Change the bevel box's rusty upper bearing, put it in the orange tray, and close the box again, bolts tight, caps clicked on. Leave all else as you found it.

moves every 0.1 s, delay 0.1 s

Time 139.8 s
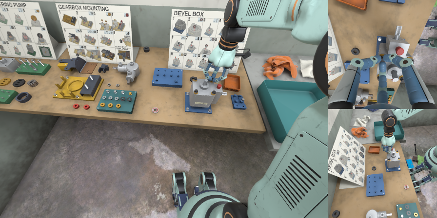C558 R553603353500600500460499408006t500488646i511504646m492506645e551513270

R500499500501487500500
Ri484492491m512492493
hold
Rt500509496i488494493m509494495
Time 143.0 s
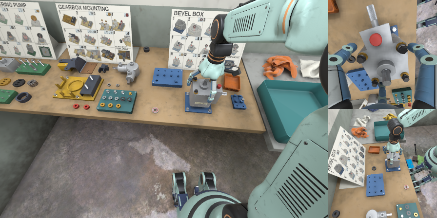C558 R544611346500600500423500437125t500429646i561535647m439535647e549512267

hold
hold
Rt500513500i490494500m509495500
hold
Rt500510500i490495500m509495500
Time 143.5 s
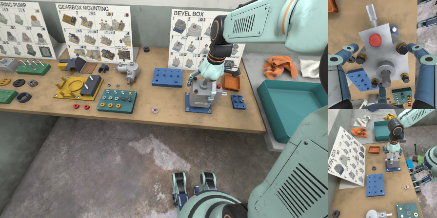C558 R545611346500600500423500437109t500438647i554531647m445532647e549511267

Rt500496501i501501500m503498500
Rt500506501i484491500m515491500
Rt500522500i467480496m532481497
Rt500534496i454473488m545474489
hold
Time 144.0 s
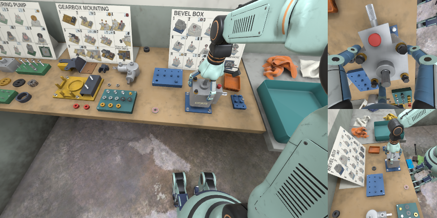C558 R544611346500600500423500437104t500439647i551530647m448530647e549511267

hold
R500498501
R500496501
R500495500
R500494500
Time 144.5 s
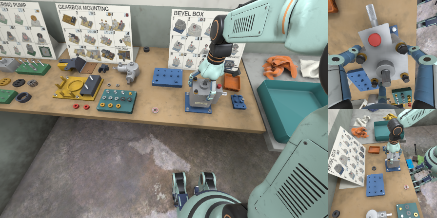C558 R544611346500600500423500437104t500439647i551530647m448530647e549511266

R500494500
R500494500
R500494500
R500494500
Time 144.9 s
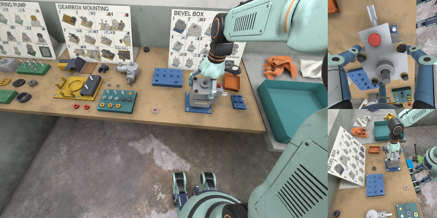C558 R544610346500600500423500437104t500439647i551530647m448530647e549511266

R500493500
hold
hold
R500493500
hold
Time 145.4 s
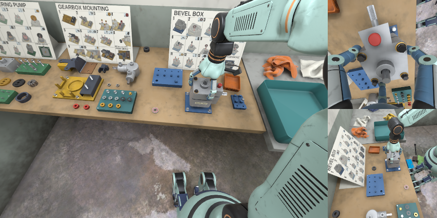C558 R544610346500600500423500437104t500439647i551530647m449530647e549511266

R500493500
hold
hold
R500497499
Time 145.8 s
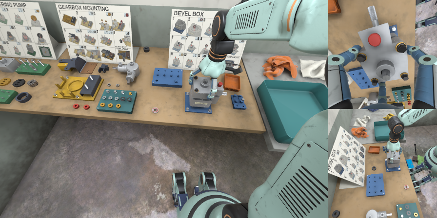C558 R544608346500600500423500437104t500439647i551530647m449530647e549511265

hold
hold
hold
R500482500
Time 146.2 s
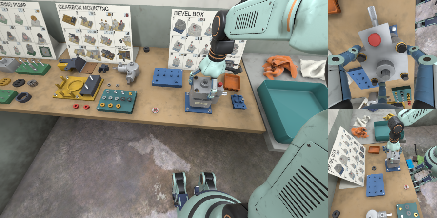C558 R544608346500600500423500437104t500439647i551530647m448530647e549511265

R500464500
R499452499
R494447500500502500500
R481458504499504500500
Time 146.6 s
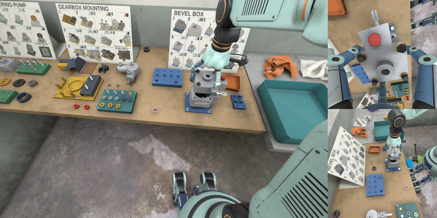C558 R544594346500600500422500437104t500439647i551530647m448530647e549509261

R466474507499505500500
R454489510500506500500
R449497511500507501500
R448508510500507501500
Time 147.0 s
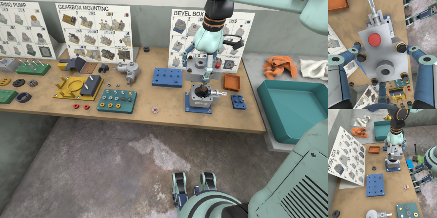C558 R528585349500600500417500444104t500439647i551530647m448530647e545511266

R452518510500506501500
R457527509500506501500
R462535508500506501500
R473544505500506500500
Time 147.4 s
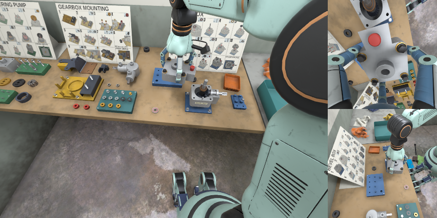C558 R508594354500600500412500452104t500439647i551530647m448530647e538517274

R485549503501506500500
R494552501
R499552500500501501500
R501546500
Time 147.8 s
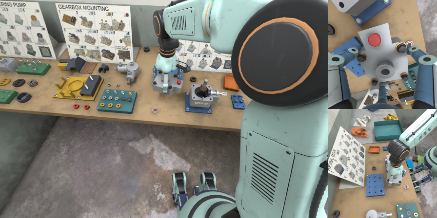C558 R502617355500600500409500458104t500439647i551530647m448530647e534522281

R501538500
R501525499
R501514499
R501504499
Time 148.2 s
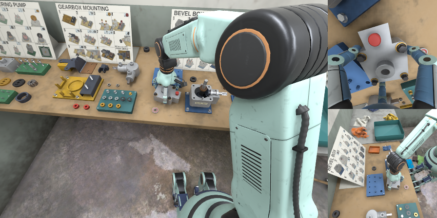C558 R502632355500600500409500458104t500439647i551530647m448530647e532526285

hold
R500498500
hold
R500500500t500524499i466480494m534481494
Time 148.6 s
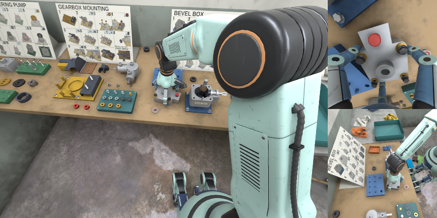C558 R502633355500600500409500458104t500439647i551530647m448530647e532526286

Rt500508500i488493500m512493500
Rt500499500i501500500m499500500
Rt500497500i503502500m497502500
Rt500496500i504502500m496502500
Rt500492500i507504500m492505500
Rt500494500i505503500m495503500
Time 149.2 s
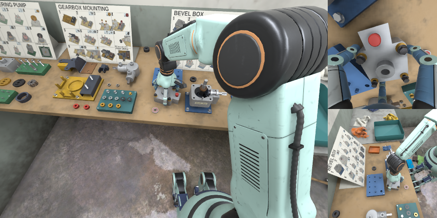C558 R502633355500600500409500458113t500434647i555532647m444532647e532526286

Rt500498500
Rm500500499
R500499500
R500496500
R500488500
